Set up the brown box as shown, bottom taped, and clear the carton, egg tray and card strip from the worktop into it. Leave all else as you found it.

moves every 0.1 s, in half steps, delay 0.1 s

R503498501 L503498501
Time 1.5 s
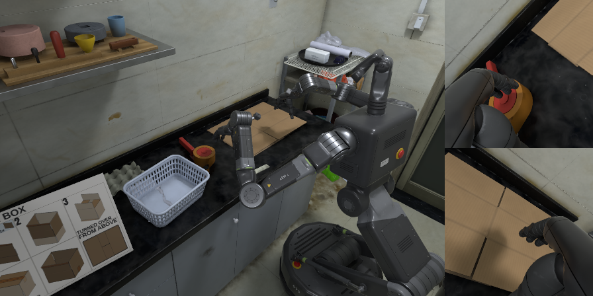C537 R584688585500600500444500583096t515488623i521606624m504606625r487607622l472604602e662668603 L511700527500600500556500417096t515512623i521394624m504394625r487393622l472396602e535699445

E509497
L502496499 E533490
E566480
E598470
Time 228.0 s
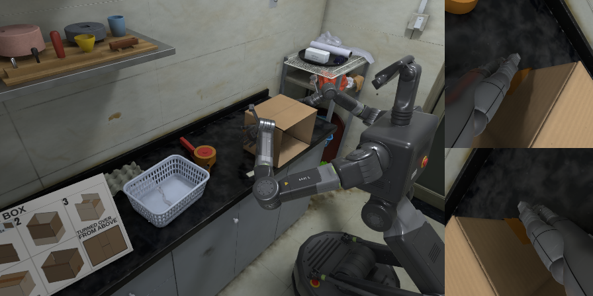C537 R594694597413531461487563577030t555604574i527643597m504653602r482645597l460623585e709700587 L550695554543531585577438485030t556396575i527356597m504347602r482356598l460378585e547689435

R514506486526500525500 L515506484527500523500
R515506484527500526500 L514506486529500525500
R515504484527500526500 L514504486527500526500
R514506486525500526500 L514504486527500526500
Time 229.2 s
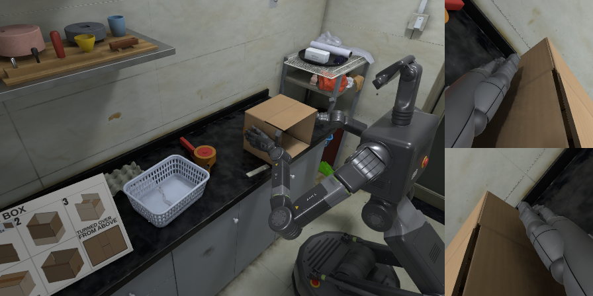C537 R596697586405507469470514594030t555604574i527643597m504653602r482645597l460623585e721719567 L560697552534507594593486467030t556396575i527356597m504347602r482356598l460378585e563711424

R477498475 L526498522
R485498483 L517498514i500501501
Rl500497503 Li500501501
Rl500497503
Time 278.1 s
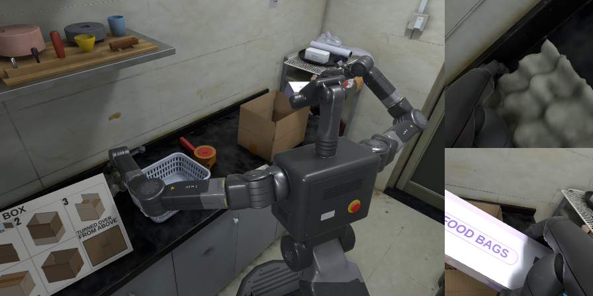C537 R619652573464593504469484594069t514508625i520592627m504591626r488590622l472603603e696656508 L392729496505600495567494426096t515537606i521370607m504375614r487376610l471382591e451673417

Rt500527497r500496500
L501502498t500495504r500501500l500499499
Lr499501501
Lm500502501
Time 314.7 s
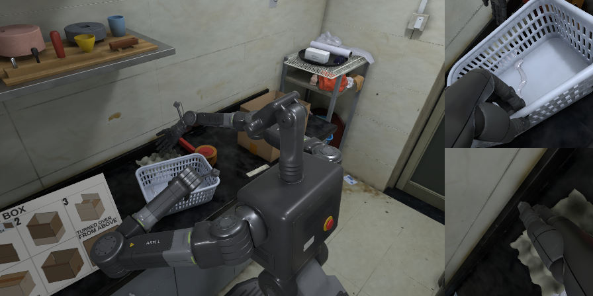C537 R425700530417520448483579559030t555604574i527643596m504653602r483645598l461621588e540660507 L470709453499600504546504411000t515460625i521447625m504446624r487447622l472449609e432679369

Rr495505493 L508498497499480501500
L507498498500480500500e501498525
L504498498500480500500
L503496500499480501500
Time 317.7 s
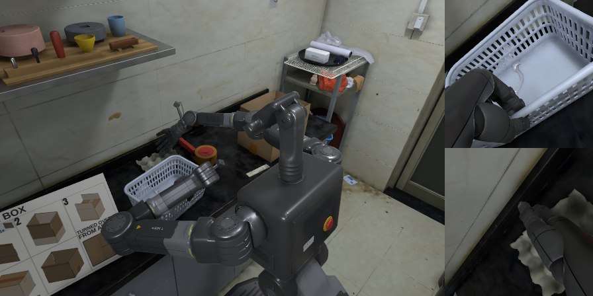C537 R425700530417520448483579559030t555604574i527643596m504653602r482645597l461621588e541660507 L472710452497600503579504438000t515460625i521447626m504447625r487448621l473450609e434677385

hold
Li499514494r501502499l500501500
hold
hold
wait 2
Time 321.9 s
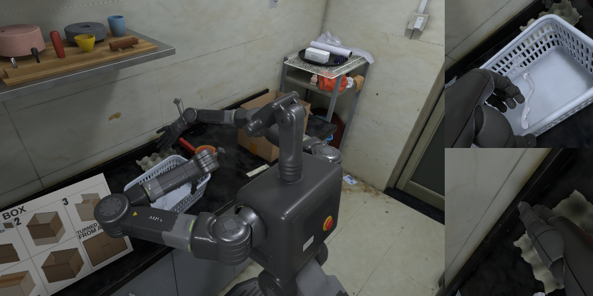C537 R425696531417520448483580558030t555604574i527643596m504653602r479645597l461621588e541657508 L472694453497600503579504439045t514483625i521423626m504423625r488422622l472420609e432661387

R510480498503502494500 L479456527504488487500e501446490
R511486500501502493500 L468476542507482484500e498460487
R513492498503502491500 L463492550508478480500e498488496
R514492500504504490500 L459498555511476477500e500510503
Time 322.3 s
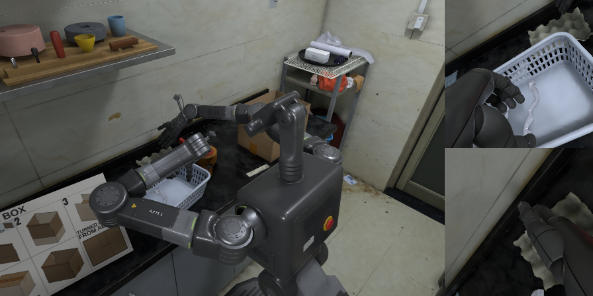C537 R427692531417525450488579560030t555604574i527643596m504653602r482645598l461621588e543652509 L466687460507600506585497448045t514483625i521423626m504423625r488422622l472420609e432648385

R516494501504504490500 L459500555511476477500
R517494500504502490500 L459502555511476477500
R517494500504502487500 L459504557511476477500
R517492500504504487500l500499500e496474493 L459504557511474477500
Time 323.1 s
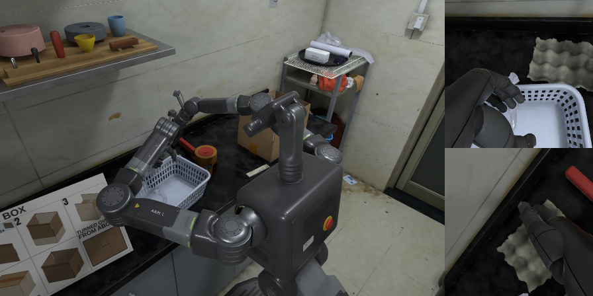C537 R433691532420542457505576565030t555604574i527643596m504653602r482645598l461619590e545641509 L447688487536588530593468481045t514483625i521423626m504423625r488422622l472420609e434656393

R516496498504504490500e499496499 L459504555511474477500e512508531
R516492498504504490500 L460502556512474479500
R518494501504504490500 L460504556512474479500
R516494501505504489500 L460504556509476479500
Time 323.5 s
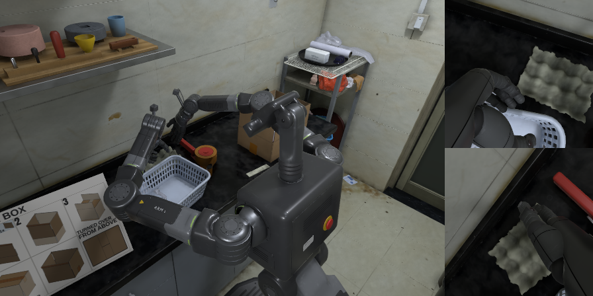C537 R436691532422549460512574567030t555604574i527643596m504653602r482645598l461620588e545638508 L438689500544578544588453495045t514483625i521423626m504423625r488422622l472420609e437658400

R516496501504504487500 L462504555509476479500
R514494500503502489500e496502496 L460504556511474477500
R517494500504502490500e497502500 L460504556511474477500
R517494500504504490500 L462504555511474477500
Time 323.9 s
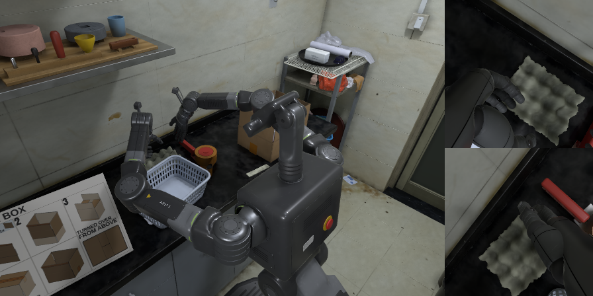C537 R439691533426556463519571568030t555604574i527643596m504653602r482645598l461621588e545637508 L430690511547568556580440505045t514483625i521423626m504423625r488422622l472420609e441659408

R514494500503504491500 L470502546509478481500
L485500524505488491500
R503496497501500499500 L497496506501496499500
L500496497
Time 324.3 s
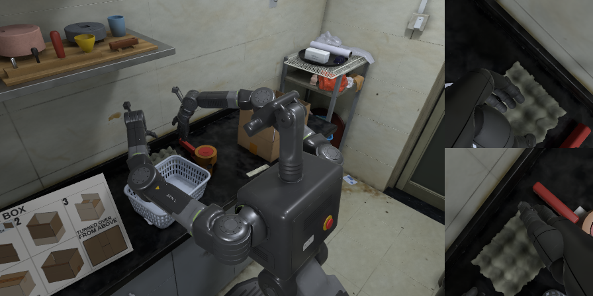C537 R441690533428560466524568569030t555604574i527643596m504653602r482645598l461621588e545635507 L425691520547560565572431512045t514483625i521423626m504423625r488422622l472420609e448658418

hold
hold
hold
R498500496 L501498496
hold
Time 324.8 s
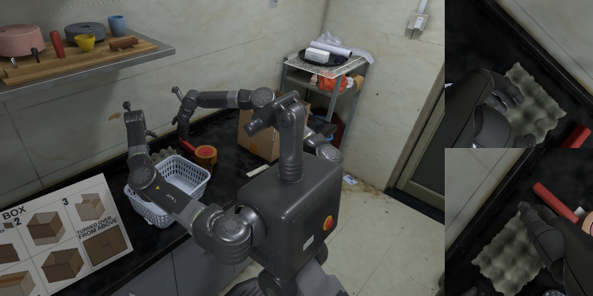C537 R441690533428560466524568569030t555604574i527643596m504653602r482645598l460621588e545635507 L425691520547560565572431512045t514483625i521423626m504423625r488422622l472420609e448658418

hold
hold
hold
Lt510495500i500492500m500498501
Lt538477495i501477498m500483502r499491501l499498500
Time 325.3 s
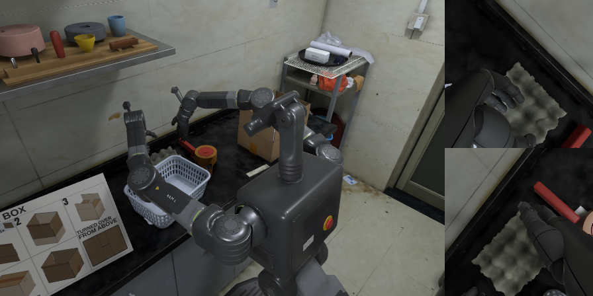C537 R441690533428560466524568569030t555604574i527643596m504653602r482645598l460621588e545635507 L425691519547560565572431512045t517482625i521421626m504422626r488422622l472420609e448659417

Lt552455480i503454487m500461499r498475500l496488498
L503496497t541438463i504450479m500443487r496449487l493477492
Lt506435455i504460475m500445477r496447478l491470485
Lt488456468m500466479r497463478l493473483
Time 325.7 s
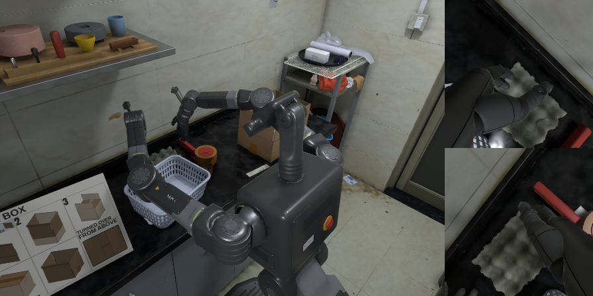C537 R441690533428560466524568569030t555604574i527643596m504653602r482645598l460621588e545635507 L425690519547560565572431512040t573419590i525365606m504362616r484372612l465397602e448659417

Lt484477483i501491491l496483487
Lt492493495m501495494r499494494l498492493
R503498497l500499500 L503500497t496497499l498495495
R501518496 L504520498l499497496
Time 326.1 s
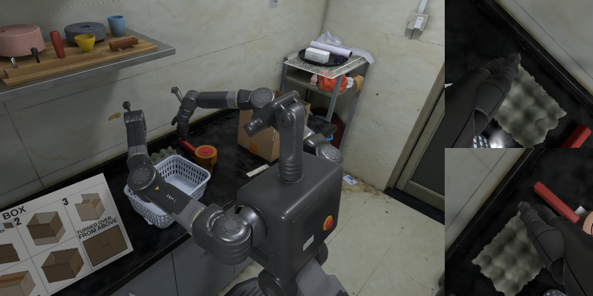C537 R441690533428560466524568569030t555604574i527643596m504653602r482645598l460621588e545635507 L425690519547560565572431512029t557397574i527356597m504348603r482355598l461380589e448659417

R501544496 L504544498t499500502
R501560496l499504495e495544509 L507558498t501501501l500499498
R501558496 L506556500t501500500
R501550496 L506550500l499498497
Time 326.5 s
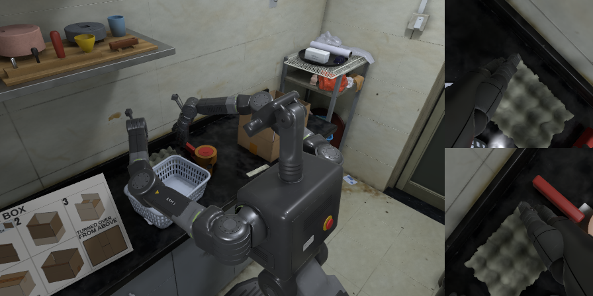C537 R440702532428560466524568569030t555604574i527643596m504653602r482645598l461620589e544642508 L426702520547560565572431512030t557397575i527356597m505347602r482355597l461379588e447665416

R501542496 L507544498t501500499
R500536494 L507538498e504514501
R500532494 L504532498t499500500
R496520493 L506518503
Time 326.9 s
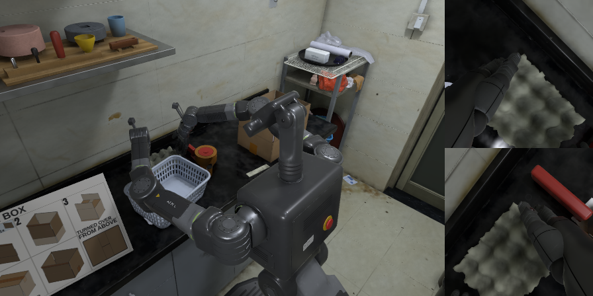C537 R440710532428560466524568569030t555604574i527643596m504653602r482645598l460620588e544646509 L426710520547560565572431512030t557397574i527356597m505347602r482355598l460380588e448668416

R493508490 L511506505
R491498489 L514498505
R491496489 L514498505
R494496492 L510498504
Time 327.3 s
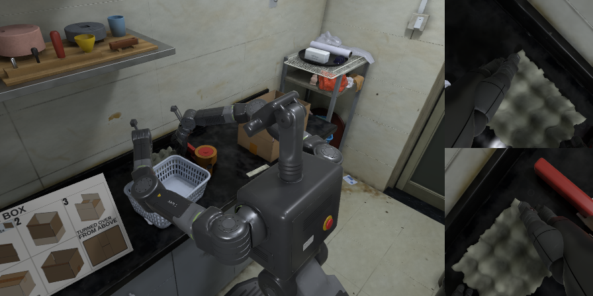C537 R438712530428560466524568569030t555604574i527643596m504653602r482645598l460621588e541648507 L428712522547560565572431512030t556396574i527356597m505347602r482355598l460379588e449669417

Rl500502497
Ll500498498
Rl500501497 Ll500498497
Rl500501497
Rl500501497
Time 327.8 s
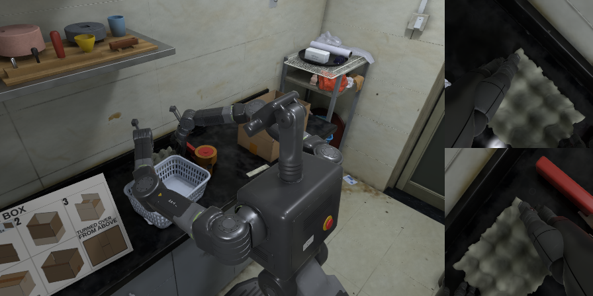C537 R438712530428560466524568569030t555604574i527643596m504653602r482645598l460622587e541648507 L429712522547560565572432512030t556396574i527356597m505347602r482355598l460377586e449669418

Rl500501496 Ll500499497
Rl499501496 Ll500499497
Rl500499499 Ll500499497
Rl499500499 Ll499499496
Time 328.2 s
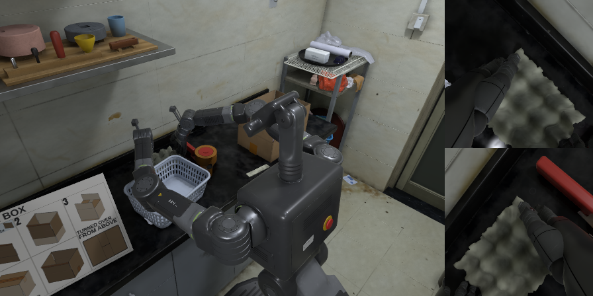C537 R437712529428560466524568569030t555604574i527643596m504654602r482645598l460623583e541648507 L429712522547560565572431512030t556396574i527356597m505347602r482355598l461378586e449669418

Rl500501500 Ll499498495
Rl500501501 Ll499498496
Ll500501501
Rl500499502 Ll500500502
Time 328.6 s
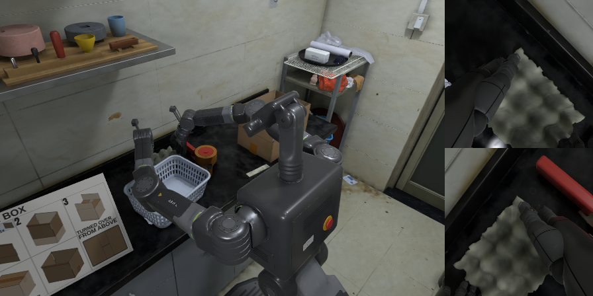C537 R437712529428560466524568569030t555604574i527643596m504654602r482645598l460624584e541648507 L429712522547560565572431512030t556396574i527356597m505347602r482355598l460376582e449669418

Ll501502503
hold
Ll500501501
Li501499498l500500501
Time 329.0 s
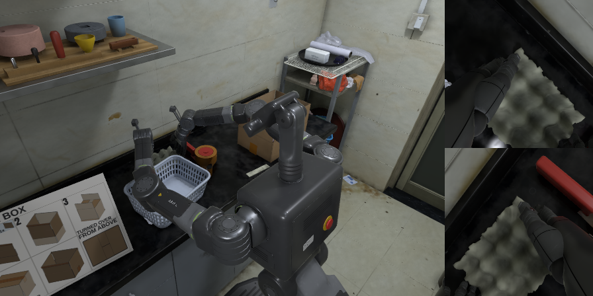C537 R437712529428560466524568569030t555604574i527643596m504654602r482645598l460624585e541648507 L429712522547560565572431512030t556396574i527356597m505347602r482355598l460377585e449669418

hold
Li500500499l500501501
Li500501501l500500499
Rl500500499
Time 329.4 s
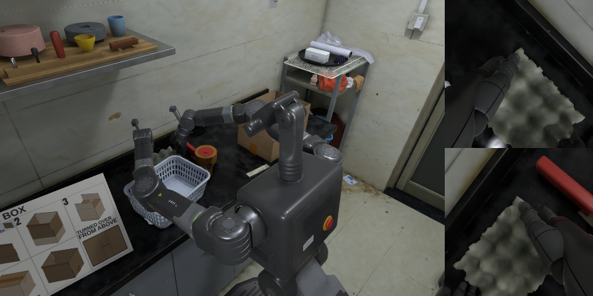C537 R437712529428560466524568569030t555604574i527643596m504654602r482645598l460623585e541648507 L429712522547560565572431512030t556396574i527356596m505347602r482355598l460377585e449669418

Ll500500499
Rl500499500 Ll500500501
hold
Rl500500501
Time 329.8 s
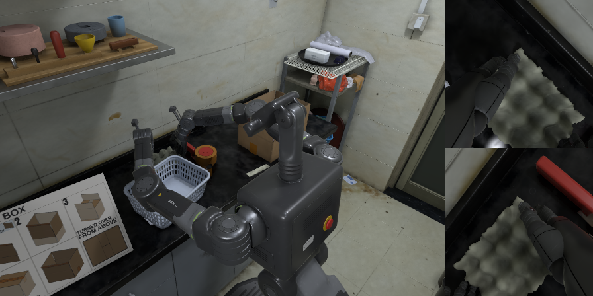C537 R437712529428560466524568569030t555604574i527643596m504654602r482645598l460623584e541648507 L429712522547560565572431512030t556396574i527357596m505347602r482355597l460376584e449669418

Rl500501499 Ll500500499
Rl500500501 Ll500501500
hold
hold
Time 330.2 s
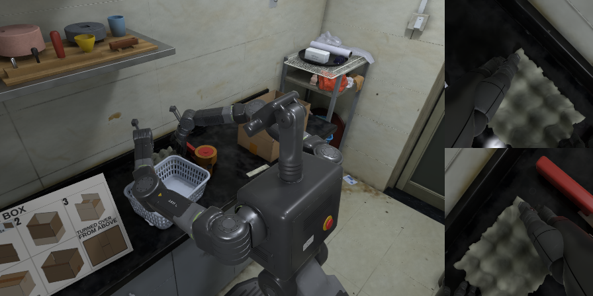C537 R437712529428560466524568569030t555604574i527643596m504654602r482645598l460624584e541648507 L429712522547560565572431512030t556396574i527357597m505347602r482355597l460378587e449669418

Rl500500499
Rl500500499
Rl500499500 Ll500498497
R501498496m500501499l500499502 L504496498
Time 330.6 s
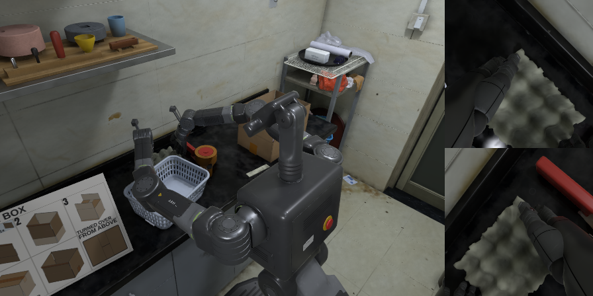C537 R438712530428560466524568569030t555604574i527643596m504654602r482645598l460624584e541648507 L429712522547560565572431512029t556396574i527357597m505347602r482355597l460379587e449669418

R505498491r500501499l500501500 L508498494l499498496
R508498489m500499500l500499501 L511498491l499498496
R508498486m500500499r500499500l500498502 L513498490l499498496
R505496489r500499501 L510496490l499498495
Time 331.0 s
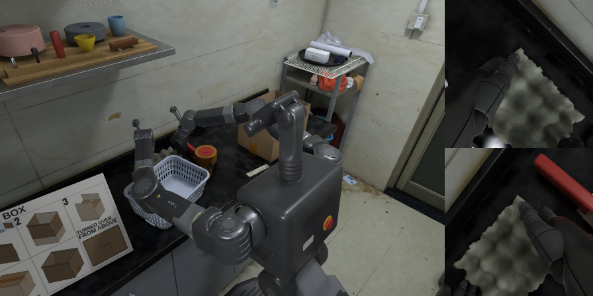C537 R438712528428560466524568569030t555604574i527643596m504654601r482646596l460624584e542647507 L430712521547560565572432512030t556396574i527357597m505347602r482355597l460377586e448670416

R500490497m500499501 L504490498l499497495
R496484504 L497484506l499497494
R494476506l501498502 L496476510r501503503l499497494
R496470504 L496468507l500497494
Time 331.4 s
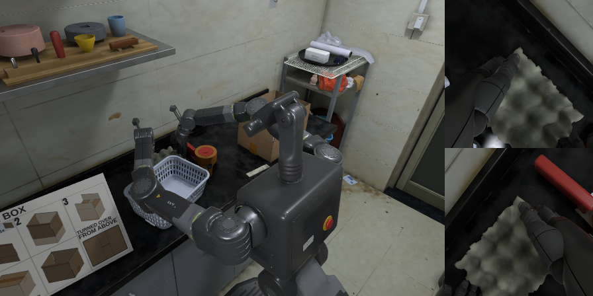C537 R438709528428560466524568569030t555604574i527643596m504653601r482645597l460623585e542646507 L430709522547560565572431512030t556396574i527357597m505346601r482355597l459375583e449669417

R497456503 L499456504r500502502l500499499
R499450499l501498502 L503450500r500499498l500500501
R500442500l501498503e497474492 L503444497
R501448499 L503446497l500501501
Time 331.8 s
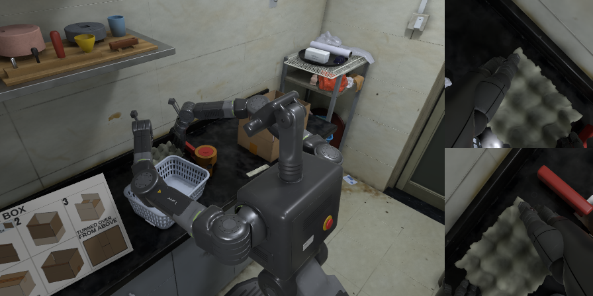C537 R437701529428560466524568569030t555604574i527643596m504653602r482645597l460622585e542643507 L429701522547560565572432512030t556396574i527357597m505346601r483354596l460375583e449665418

R500466497 L501466499m499501501r500501501
Rl500499501 Lm499501502l500501502
R501498499 Ll501502503
Lm500502502r500501502l501503503
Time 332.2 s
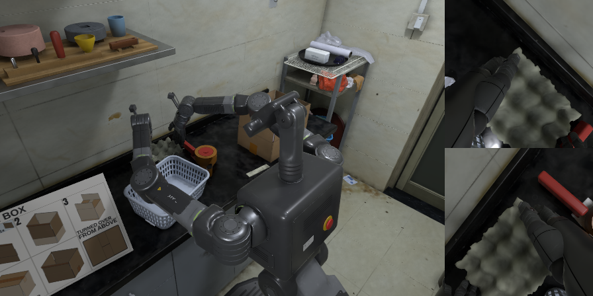C537 R437696529428560466524568569030t555604574i527643596m504653602r482645597l460623585e542639506 L429696522547560565572432512030t556396574i527357597m504346601r483355596l460375583e449661419

Rl500499501 Lm500503503l501503503
Lr500500501
Lm500501501l500502502
hold
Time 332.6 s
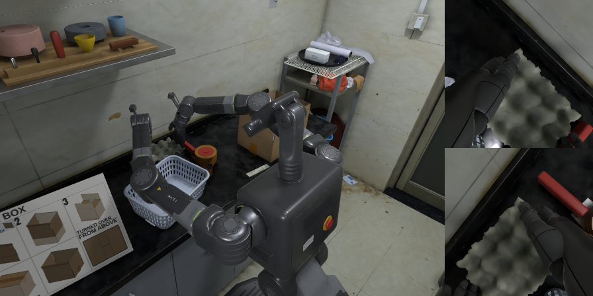C537 R437695529428560466524568569030t555604574i527643596m504653602r482645597l460623585e542639506 L429696522547560565572432512029t556396574i527357597m504347603r483355597l460377585e449661419

R500500497m500499501 Lm501500500
R496514502 L500514503l500502502
R492530506 L496532507
R490540507m501499502 L493540510
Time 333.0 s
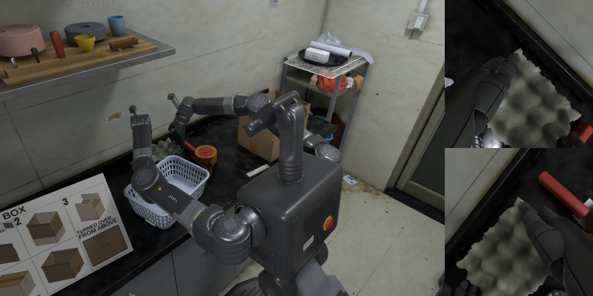C537 R436699530428561466524568569030t555604574i527643596m504653602r482645597l460623585e540642505 L428699523547560565572432512029t556396574i527357597m504347602r483355598l460378585e450663420

R492540506 L493540510
R494536503m501500501l500498502 L496536507l500502503
R496532502 L499532504m500500499
R497528500m500501499 L500528500l500501502
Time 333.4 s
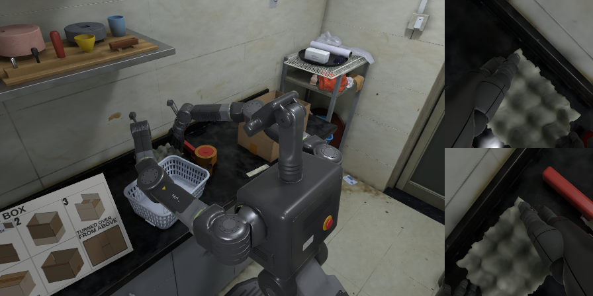C537 R435707532428561466524568569030t555604574i527643596m504654602r482645597l460623585e538649504 L426707525547560564572432512029t556396574i527357597m505347602r483355598l460377585e454665423

R500524500499500501500m500499500 L501526499
R511514505492500509500m500501499l500498503 L494512492508500491500l501502502
R521502512485500519500m500500499 L485500483515500481500r500503503l501504504
R526494516481500523500m500499501 L480494478518498478500r500501500
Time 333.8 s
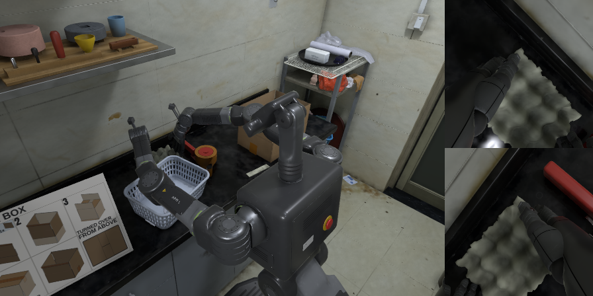C537 R436710533425554462520573565031t555604574i527643596m505655600r482645597l460622587e541652508 L425710524551554567567426508029t556396574i527357597m505347601r483356599l461379587e452669421

R524492518481500523500e546518530 L480492478519498477500r500499499l500501500
R523492516481500523500m500499500l500501498 L480494478519500477500l500498497
R520494514482500522500m500499500 L483494481519500477500l499497496
R520494511482500522500m500503496l500502498 L485494483518500478500l500498498
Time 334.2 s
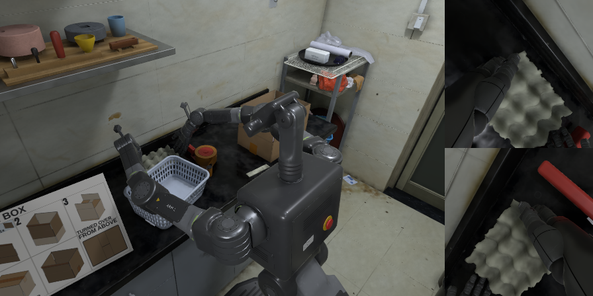C537 R440708537417535456506584554028t555604574i527643596m505649608r482645597l460622586e551656514 L421709521558534574554416497029t556396574i527357597m505347601r483355597l460379586e448673416

R520494511482500522500m500505494 L485494483518500478500
R511494505489500514500 L496496490512500487500l500499500
R500496497r500500499l500500499 L506496497r500503503
R493498490499500501500r500500499l500501498 L510498504r499500499
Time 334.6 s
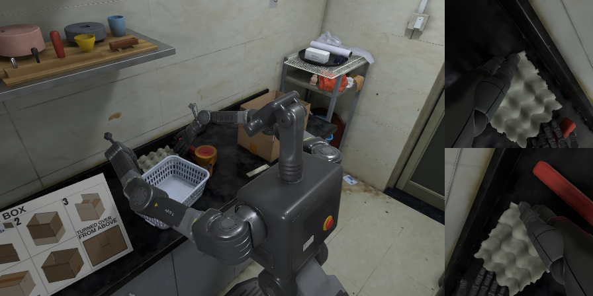C537 R442707538414522454498588547029t555604574i527643596m505651605r482645597l460623585e556661517 L419708519561522576545412489029t556396574i527357597m505347601r483355598l460377585e448675414

R494496492m500501498l500500499 L510496504r499502502
R496488493m499502498 L511488503m500501502r499499498
R497478494m499502497r500500501l500499501 L507478501m500501502l500500499
R500466494 L506464500501500499500m500501502r499501500
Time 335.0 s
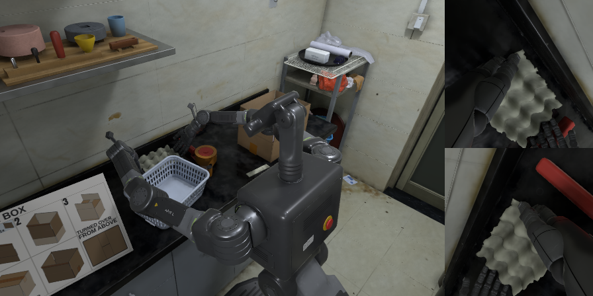C537 R441706538414522454498589547030t555604574i527643596m505654602r482645596l460623585e555660516 L420706520560523576546412490030t556396574i527357597m504346601r482354596l460377585e448674414

R501456496m499501498 L506456497l499500500e494476500
R501450496m499501498 L506450497l499500500e494472500
R500446494 L504446498m500502503r500503504l500500501
R500446497m500501497 L504446498
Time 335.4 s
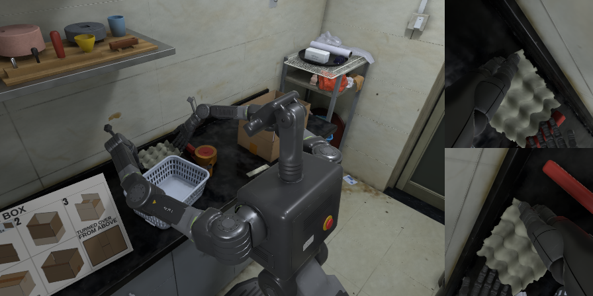C537 R441697537414522454498588547030t555604574i527643596m504654602r482645597l460623585e556656517 L420697520560522577546412490030t556396574i527357597m504345600r482354595l460377585e446671413

R500446497m500501497 L504446498m500502502r500502502
R501462496m500501496 L506464497r500502502
Rm500502495 L506482497r500502503
R500496497m500502495r500499501 Lm500502502
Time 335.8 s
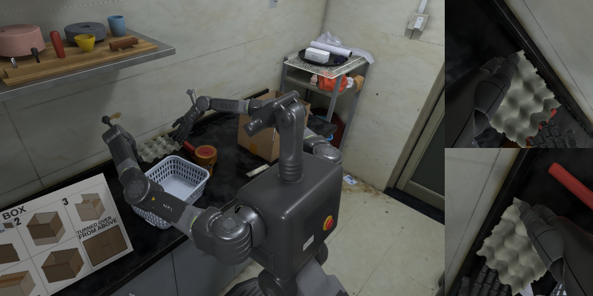C537 R441689537414523454498588547031t555604574i527643596m504655599r482646596l460623585e556651517 L420689520560522577546412490030t556396574i527357597m504346601r482355597l460377585e445666413

Rm500499500r500498501 Lm500502503
Rm500498504 Lr500501501
Rr500497503 Lm500502502
Rm500499502r500498502 Lm500503503
